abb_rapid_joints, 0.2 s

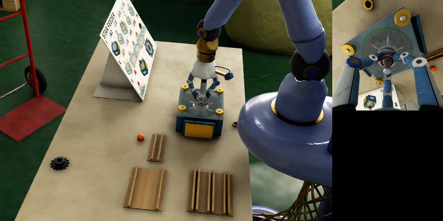R joints -10 21 -19 136 16 26 -66, 372 -42 107, -1 0 -100, 72 69 0, 29, tips 0 -23 146, 19 11 146, -19 11 146. Torso joints 591. Base. Camera 149 1162 980, 22 -76 -61, -95 -31 4
MoveAbsJ [-9.8,20.5,-19.3,135.5,15.6,26.2,-66.3], vmax, fine, tool0;
g_MoveTo 29.1;
Set_thumb [0.0,-22.8,146.1];
Set_index [19.4,11.2,145.6];
Set_middle [-19.5,11.1,145.9];
Set_torso [590.6];
Set_base [0.0,0.0,0.0];

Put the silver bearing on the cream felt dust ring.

g_MoveTo 14.4;
Set_thumb [0.0,-18.3,144.1];
Set_index [12.9,8.7,143.1];
Set_middle [-13.0,8.6,143.4];
